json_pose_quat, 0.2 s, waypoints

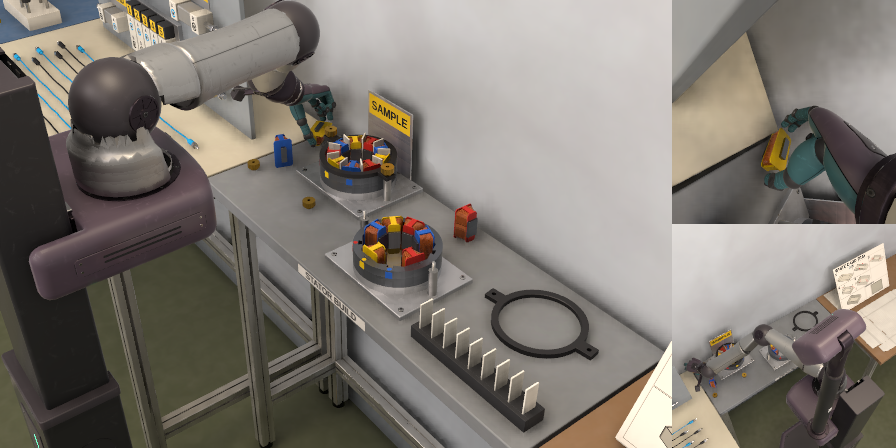R 644 409 880, 30 -21 -93, 79 59 13, 80, tips 15 0 124, 24 94 125, 6 94 125, -10 40 66, -21 39 60. Base. Camera -268 -969 1806, 46 67 -58, 81 -58 -2
{"arm": {"position": [0.644, 0.409, 0.880], "rotation": [0.185, 0.450, 0.873, -0.022], "gripper": 0.080, "thumb": [0.015, 0.000, 0.124], "index": [0.024, 0.094, 0.125], "middle": [0.006, 0.094, 0.125], "ring": [-0.010, 0.040, 0.066], "little": [-0.021, 0.039, 0.060]}, "base": [0.000, 0.000, 0.000]}

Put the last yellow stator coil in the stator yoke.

{"arm": {"position": [0.642, 0.410, 0.873], "thumb": [0.015, -0.001, 0.124], "index": [0.023, 0.094, 0.125]}}
